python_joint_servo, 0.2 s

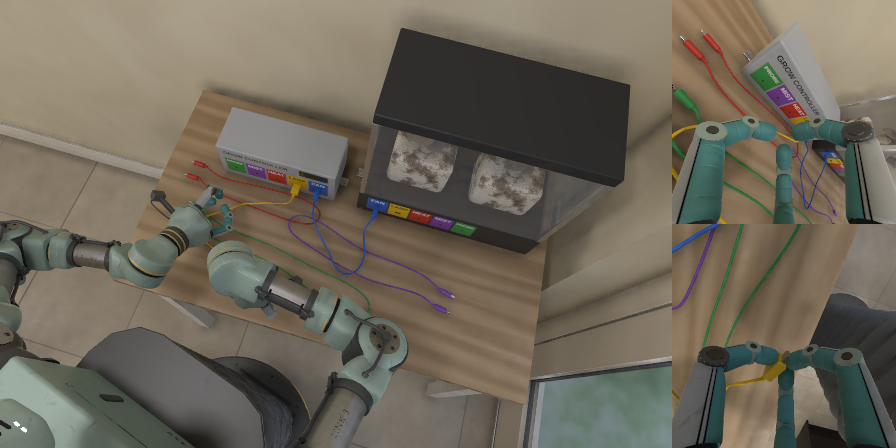R joints 63 5 -87 107 107 -131 -38, 373 42 85, 9 -9 -99, -99 -8 -8, 9, tips 0 -16 133, 8 6 130, -8 8 131. L joints 22 49 -57 133 13 -94 -77, 491 243 130, 88 7 -47, 46 4 89, 19, tips 0 18 132, 15 -9 132, -15 -9 132. Torso joints 435. Base. Camera 245 -186 1101, 33 17 -93, 54 -84 4
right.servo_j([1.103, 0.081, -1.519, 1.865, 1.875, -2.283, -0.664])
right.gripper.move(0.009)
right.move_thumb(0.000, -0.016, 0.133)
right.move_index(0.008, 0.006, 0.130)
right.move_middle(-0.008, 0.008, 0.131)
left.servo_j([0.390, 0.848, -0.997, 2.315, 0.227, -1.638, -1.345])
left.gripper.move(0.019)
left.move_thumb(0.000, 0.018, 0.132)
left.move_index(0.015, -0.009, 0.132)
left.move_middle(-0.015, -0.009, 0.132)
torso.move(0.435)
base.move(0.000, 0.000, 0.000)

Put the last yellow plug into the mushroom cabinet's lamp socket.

right.servo_j([0.897, 0.154, -1.340, 2.019, 1.407, -2.160, -1.108])
right.gripper.move(0.000)
right.move_thumb(0.000, -0.007, 0.127)
right.move_index(0.004, 0.000, 0.126)
right.move_middle(-0.006, -0.002, 0.126)
left.servo_j([0.340, 0.953, -1.030, 2.324, 0.067, -1.400, -1.302])
left.gripper.move(0.020)
left.move_index(0.016, -0.009, 0.133)
left.move_middle(-0.015, -0.008, 0.132)
